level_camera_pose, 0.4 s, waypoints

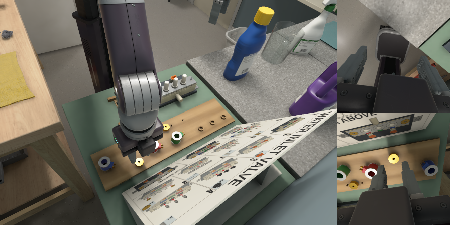R -23 460 218, 0 100 1, -84 0 -54, 30. L 227 350 747, 0 100 0, -49 0 -87, 94. Base. Camera 536, 9 79 60, 99 -11 0
R494615304500600501416500446030 L557588437500600500451500413094 B500500500

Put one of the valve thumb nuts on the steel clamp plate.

R494622304499600500428500431030 L557587437500600500451500413094
